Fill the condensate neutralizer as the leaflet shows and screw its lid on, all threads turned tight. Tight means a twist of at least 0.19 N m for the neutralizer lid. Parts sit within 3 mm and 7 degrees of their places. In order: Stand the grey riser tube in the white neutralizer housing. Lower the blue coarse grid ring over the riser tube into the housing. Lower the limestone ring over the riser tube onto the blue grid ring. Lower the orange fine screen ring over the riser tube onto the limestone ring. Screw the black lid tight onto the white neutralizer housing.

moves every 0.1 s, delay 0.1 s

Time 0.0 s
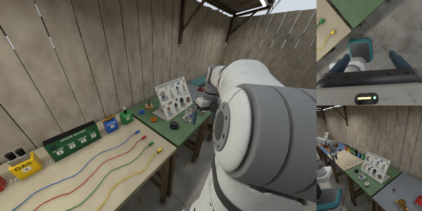C529 R556583361500600500597500522110e527517272

hold
R500498500
R500495500e500495500
R500489500e500489500
R500484500e500482500
R500479500e500479500
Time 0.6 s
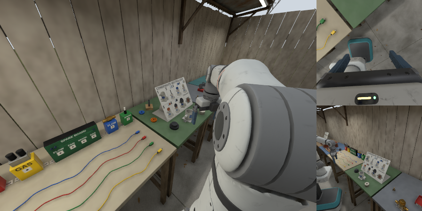C529 R556583361500600500597500522110e527517272

R500474500e500477500
R500471500e500477500
R500474500e500477500
R500478500e500477500
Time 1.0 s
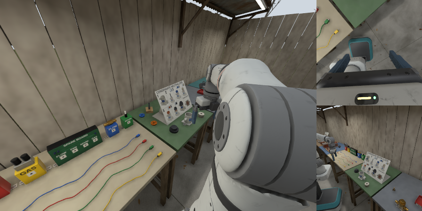C529 R556581361500600500597500522110e527517272

R500479500e500477500
R500477500e500477500
R500477500e500477500
R500476500e500477500
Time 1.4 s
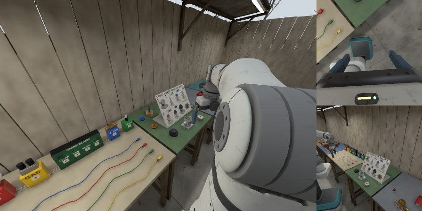C529 R556581361500600500597500522110e527517272

R500477500e500477500
R500476500e500477500
R500477500e500477500
R500477500e500477500
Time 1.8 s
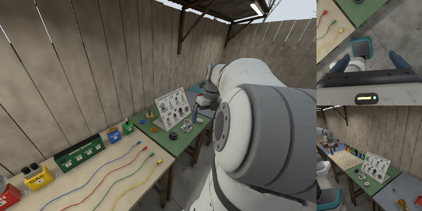C529 R556581361500600500597500522110e527517272

R500478500e500477500
R500477500e500477500
R500477500e500477500
R500477500e500477500
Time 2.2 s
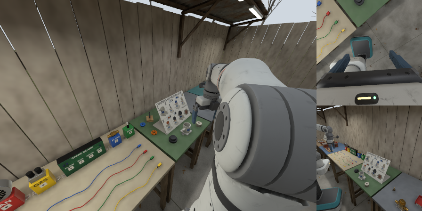C529 R556581361500600500597500522110e527517272

R500478500e500477500
R500479500e500477500
R500481500e500477500
R500485500e500480500
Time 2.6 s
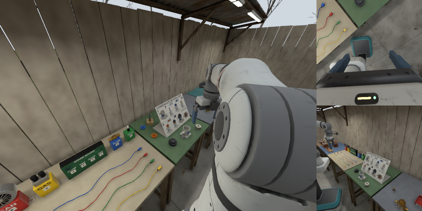C529 R556581361500600500597500522110e527517272

R500491500e500487500
hold
hold
hold
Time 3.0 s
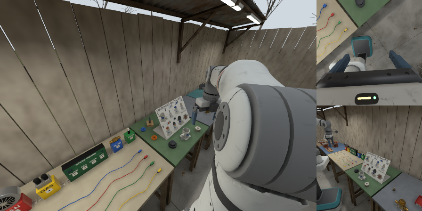C529 R556583361500600500597500522110e527517272

hold
hold
B501500499
B507500494
B518500486
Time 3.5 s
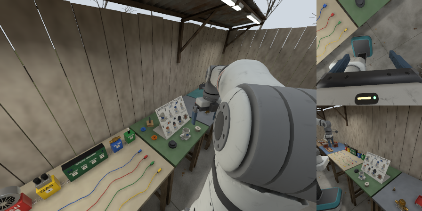C529 R556583361500600500597500522110e527517272

B529499475
R500501504 B537499465
B543499457
B547498451
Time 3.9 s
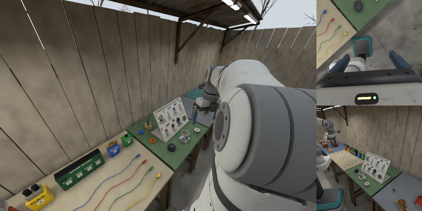C530 R556583361500600500597500522110e527517272

R501500501 B548498448
B544498451
B537498454
B528497462
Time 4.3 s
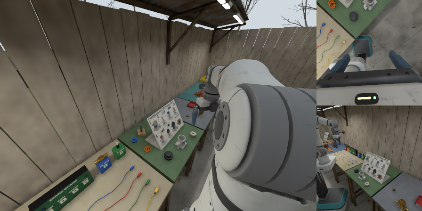C530 R556583361500600500597500522110e527517272

B517496476
R500500499
R499499497
hold
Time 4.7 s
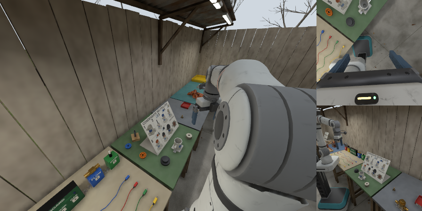C530 R556583360500600500597500522110e527517271

hold
hold
hold
hold
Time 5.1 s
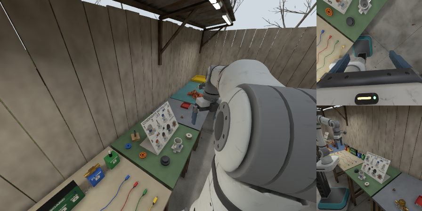C530 R556583361500600500597500522110e527517272

hold
hold
hold
R493502505500500500460 B500500500
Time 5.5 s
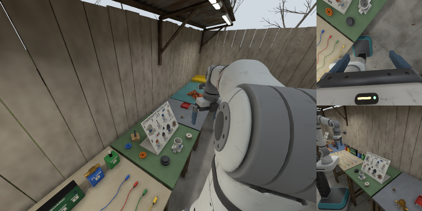C529 R556583361500600500597500522110e527517272

R485505511500500500460
R475508518500500500460
R468510522500500500460
R461512527500500500460
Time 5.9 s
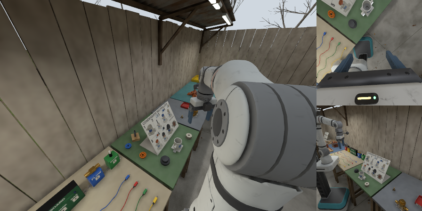C529 R549585366500600500598500522087e527517275

R457514531500500500464
R455514533
R455514533
R455514533
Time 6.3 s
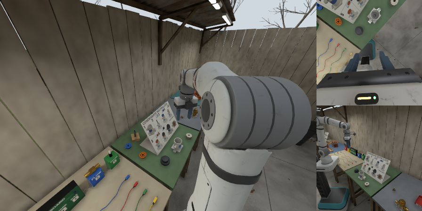C530 R532591378500600499598500522051e527518285

R455514533
R455513534
R455513534
R455514533
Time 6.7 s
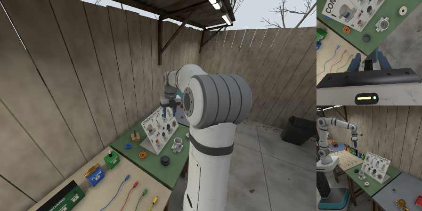C529 R513596392500600499598500522046e524521299

R455514533
R454514533
R454515533
R455517532
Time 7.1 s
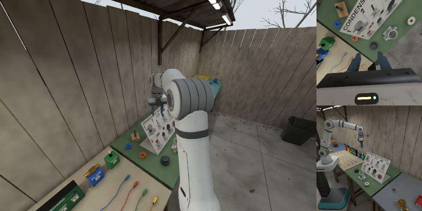C529 R495602405500600499598500522046e516527314

R455518531
R455519530
R454520529
R455523528
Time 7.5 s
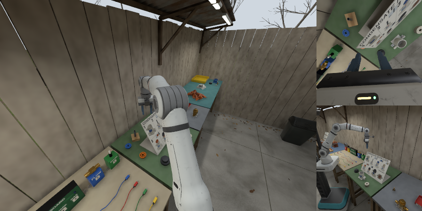C529 R477610418500600499598500522046e507538329

R457526527
R459530526
R461534524
R465540521
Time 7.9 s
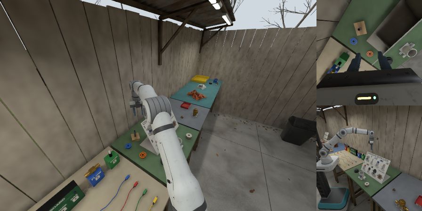C530 R459621429500600499597500522046e496553342

R469544518
R475548515
R481550512
R487549508
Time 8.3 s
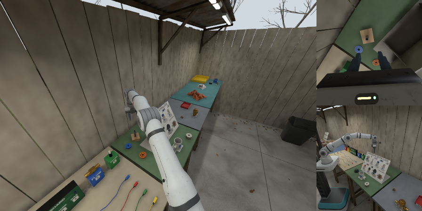C530 R448639436500600499598500522046e488572351

R491544505
R495537502
R498530501
R500522500501500500500
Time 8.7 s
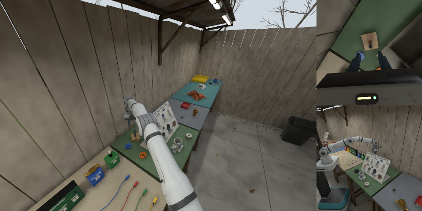C530 R444657438500600499598500522046e484583355

R500515500
R500508500
hold
hold
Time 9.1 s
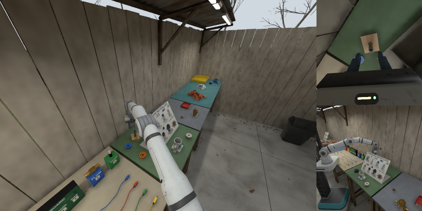C530 R444662438500600500598500522046e484585356

hold
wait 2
R501507500
R502515501
R504523501
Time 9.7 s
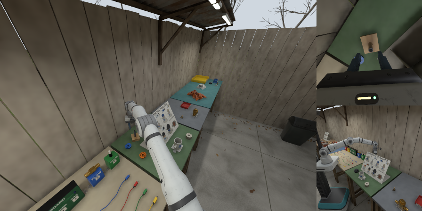C529 R444664438500600500598500522046e484585356

R504524501
R503521500
R501518500
R500513500
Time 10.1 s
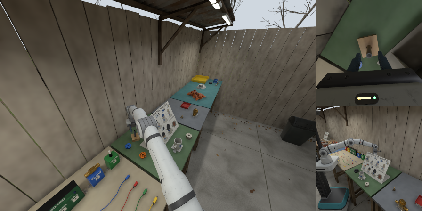C529 R445673439500600500598500522046e484589357

R500509500
R500504500
hold
hold
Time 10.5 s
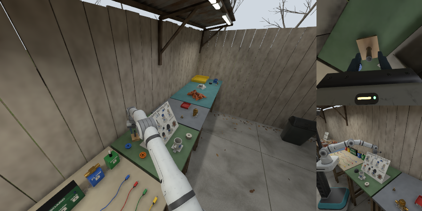C530 R445677439500600500598500522046e484591358

R500500499500500500464
hold
hold
R500499500
hold
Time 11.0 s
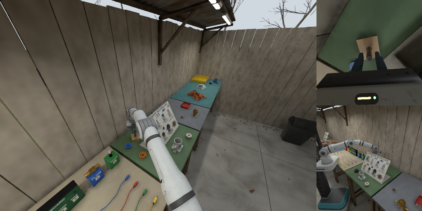C530 R445677438500600500598500522027e484591358

hold
R500500500
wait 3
R500494500
R500486500
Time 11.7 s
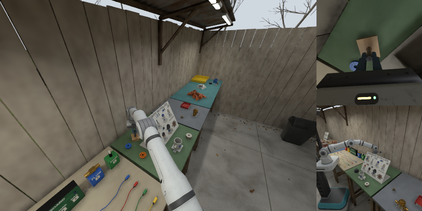C529 R445677439500600500598500522015e484591358

R500474499
R500466496
R500458490
R501453482
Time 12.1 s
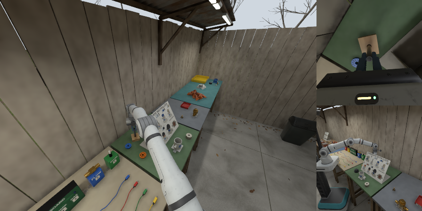C530 R445668438500600500598500522015e484586356

R503451473
R505454465
R507458460
R509461458
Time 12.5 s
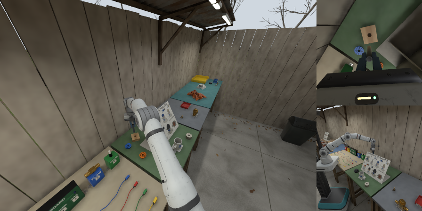C530 R446649428500600501598500522015e487566348

R514464457
R520468457
R530471461
R538475466
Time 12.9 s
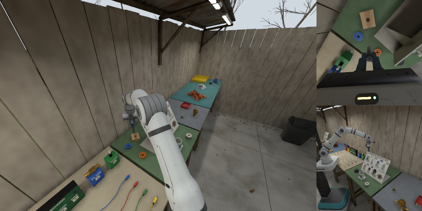C529 R451635411500600501598500522015e493546333

R547482475
R552489483
R556496492
R557501499
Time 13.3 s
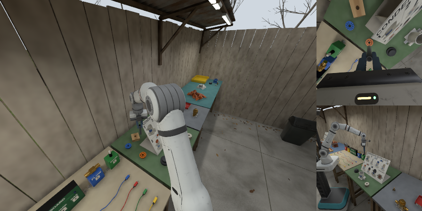C529 R469627400500600500598500522015e504533321

R557507503
R556510506
R555514509
R554516511
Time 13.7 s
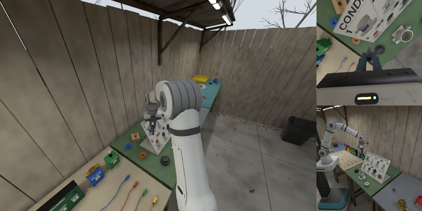C529 R492629401500600500598500522015e513530319

R553519512
R552519513
R551520513
R549522513
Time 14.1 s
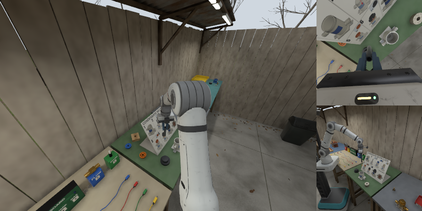C529 R514636405500600500598500522015e521532324

R544522513
R538521511
R530518509
R524516507
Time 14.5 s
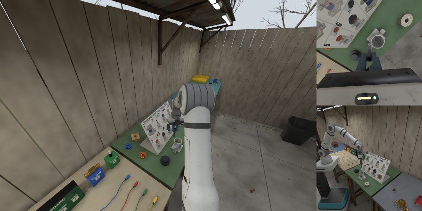C530 R532645410500600500598500522015e528537331

R515514505
R508512502500500500500
R503507501
hold
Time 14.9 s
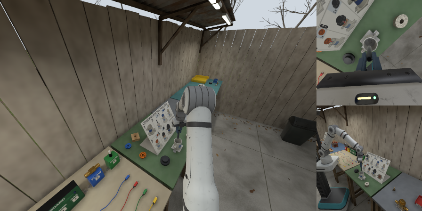C530 R539651412500600500598500522015e532540335

hold
hold
R499506499
R500514500
R501523500
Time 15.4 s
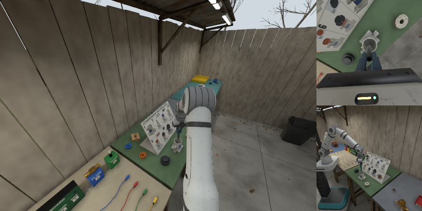C529 R539652413500600500598500522015e532541336

R502529500
R501530500
R500529500
R500525500
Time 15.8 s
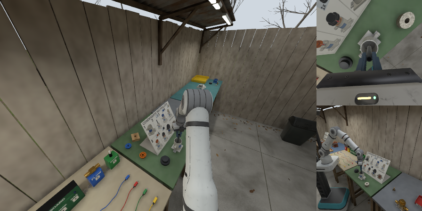C529 R540663412500600500598500522015e533545340

R500522500
R500518500
R500515500
R500511499
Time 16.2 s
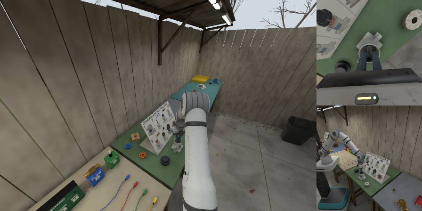C530 R540673413500600500598500522015e533550345

R500507499
hold
hold
R500500500
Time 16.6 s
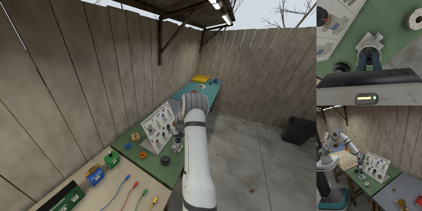C529 R540676412500600500598500522015e533552346

hold
hold
R500500500500500500511
hold
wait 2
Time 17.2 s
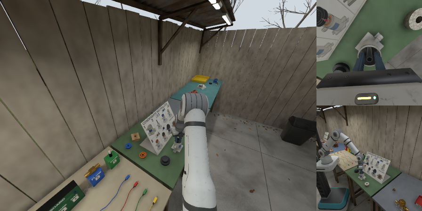C530 R540676413500600500598500522026e533552346

R500494500
R500485500
R495476498
R485471495
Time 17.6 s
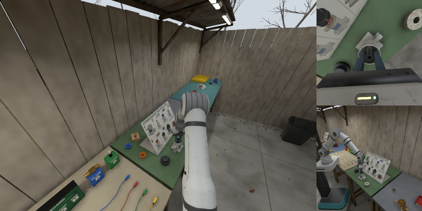C530 R540672412500600500598500522026e533550345

R471471490500500500540
R458475485500500500540
R449480482500500500540
R446483480500500500540
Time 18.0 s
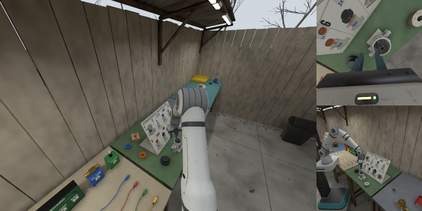C529 R527662408500600500598500522035e527543338

R446486479500500500536
R446488478
R445491478
R445494477
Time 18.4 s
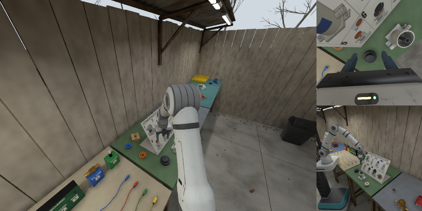C529 R504656400501600501598499522071e517537330

R446497476
R446500476
R445504478
R444509481
